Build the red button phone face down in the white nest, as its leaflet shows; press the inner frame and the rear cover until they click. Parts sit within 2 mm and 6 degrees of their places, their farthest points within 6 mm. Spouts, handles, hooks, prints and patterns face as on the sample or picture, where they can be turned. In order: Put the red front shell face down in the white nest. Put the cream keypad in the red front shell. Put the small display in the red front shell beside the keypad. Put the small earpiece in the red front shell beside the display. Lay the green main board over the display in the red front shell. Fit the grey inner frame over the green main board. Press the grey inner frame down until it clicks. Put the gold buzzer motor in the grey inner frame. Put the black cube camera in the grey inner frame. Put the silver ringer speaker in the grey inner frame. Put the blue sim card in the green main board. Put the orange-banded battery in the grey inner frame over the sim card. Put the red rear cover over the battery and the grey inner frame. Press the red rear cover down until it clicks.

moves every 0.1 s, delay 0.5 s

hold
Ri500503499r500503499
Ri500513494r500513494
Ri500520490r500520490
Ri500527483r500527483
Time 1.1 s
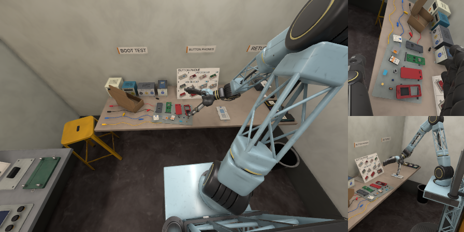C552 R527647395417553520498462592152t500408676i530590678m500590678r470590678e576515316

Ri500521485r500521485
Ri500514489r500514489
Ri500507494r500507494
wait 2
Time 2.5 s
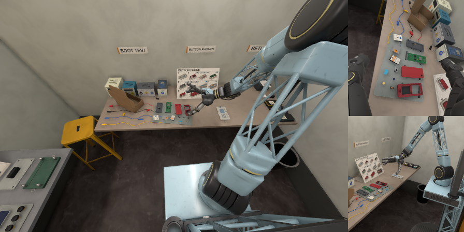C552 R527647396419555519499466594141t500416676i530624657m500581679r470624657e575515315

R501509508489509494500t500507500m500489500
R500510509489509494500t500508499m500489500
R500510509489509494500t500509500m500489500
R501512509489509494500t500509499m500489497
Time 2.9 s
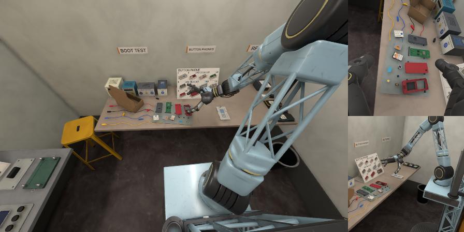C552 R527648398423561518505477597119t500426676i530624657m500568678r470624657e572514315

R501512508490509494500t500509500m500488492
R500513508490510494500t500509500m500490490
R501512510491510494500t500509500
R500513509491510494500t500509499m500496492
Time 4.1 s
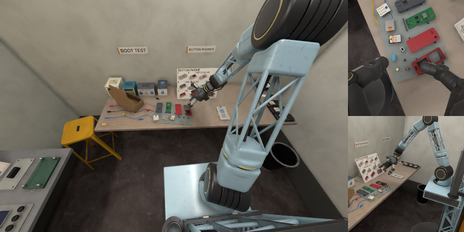C552 R529662408446583513542513590058t500455671i530624657m500536663r470624657e561517324

R501515509493512493500t500500501m500499500
R500516509494512493500t500501497m500502501
R500516510494512493500t500501497m500501500
R500516509494512493500m500501500
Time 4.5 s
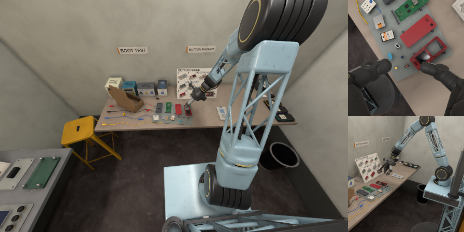C552 R529669412457590511559519578050t500462661i530624657m500536662r470624657e555519329

R501516509495512492500
R501516509496512492500
R500516509496512492500
R500517509496513493500
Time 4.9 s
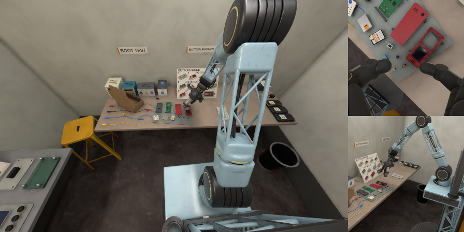C552 R530676416467594508573520565050t500462662i530624658m500535662r470624658e547522335

R500517508496513492500
R501517508496512492500
R500517508497512492500
R501518507497511493500
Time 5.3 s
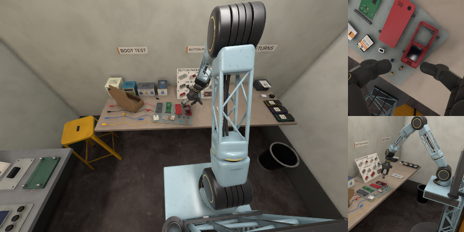C552 R530682420478597506585516550051t500462660i530624658m500536662r470624658e538527340

R501516506498510494500
R501514505499509495500
R500511504499507495500
R500509503499505496500
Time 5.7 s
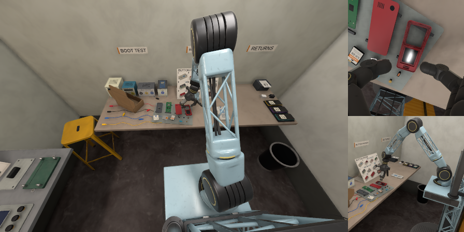C552 R531689423489599502594510533051t500462660i530624658m500536662r470624658e527533346

R500508502500504497500
R500505501
R500502500500501499500
hold
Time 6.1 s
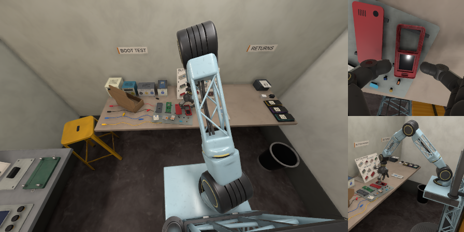C552 R531695425496600501598503520051t500462660i530624658m500536662r470624658e517540350

hold
hold
R500503500
R501508500
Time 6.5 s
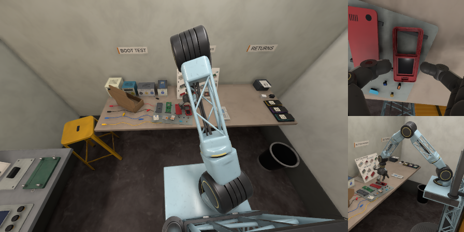C552 R531698426501600500599499514051t500462660i530624658m500536662r470624658e512543352

R501511500
R501510501
R500507500
R501505500
hold
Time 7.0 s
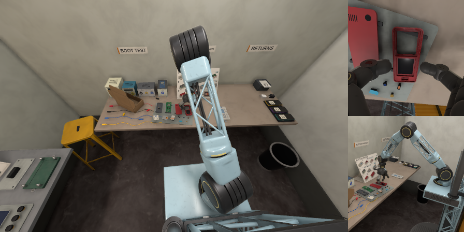C552 R531699427501600500599499514051t500462660i530624658m500536662r470624658e512543352

hold
Ri500501499m500498498r500501499
Rm500495498
hold
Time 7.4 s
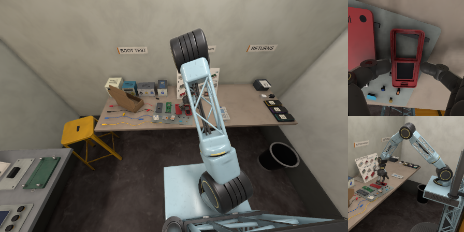C552 R531703427501600500599499514051t500462660i530624658m500536662r470624658e512546354

Rm500500499
Rt500503499i500501499m500499499r500501499
Rt500505499i500498502m500497499r500498502
Rt500505497i500496503m500495498r500496503
R500499500i500495504r500495504
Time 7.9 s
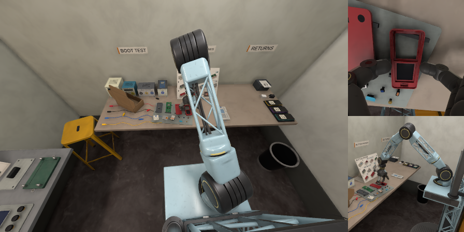C552 R532703427501600500599499514049t500462660i530623658m500534661r470623658e512546354

R500498500i500496503r500496503
R500494500i500498501m500494498r500498501
R500491500t500504498i500499501m500493497r500499501
R500488500t500505498i500499501m500492497r500499501
R500488500i500499500r500499500
R500491500
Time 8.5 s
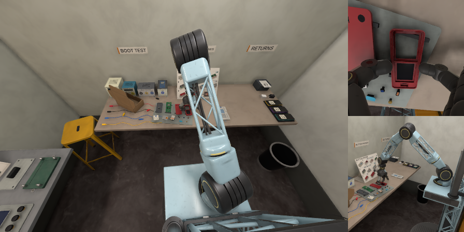C552 R532703427501600500599499514046t500464659i530618663m500533660r470618663e512546354

Ri500498501r500498501
Ri500493504r500493504
Ri500492505r500492505
R501500500500499500500
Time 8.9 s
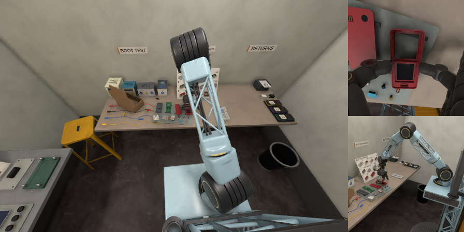C552 R532701427501600500599499514047t500463658i530611668m500533660r470611668e512544353

R504497499500494500500t500504499i500495502m500494498r500495502
R509494499500488500500t500503499i500498501r500498501
R516491499500480500500m500495498
R522490499500473501500t500502499m500496498
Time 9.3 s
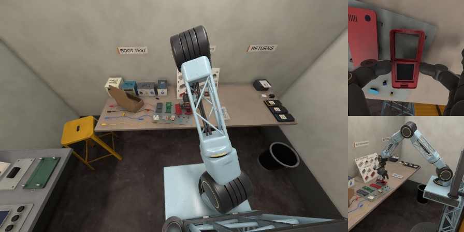C552 R532698427501600500599499514047t500463658i530609669m500533660r470609669e512543351

R527491498500469501500i500502498r500502498
R531493497500467501500i500504497r500504497
R531496497500467500500i500505497r500505497
R532497497500466500500i500505497m500497499r500505497
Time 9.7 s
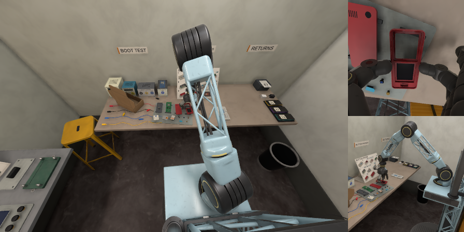C552 R533697426501600500598499519047t500463658i530600674m500533660r470600674e514542351

R532498497500466500500i500504498r500504498
R533498497500467500500i500503498r500503498
R533499497500467500500
R533499497500466501500i500502499r500502499
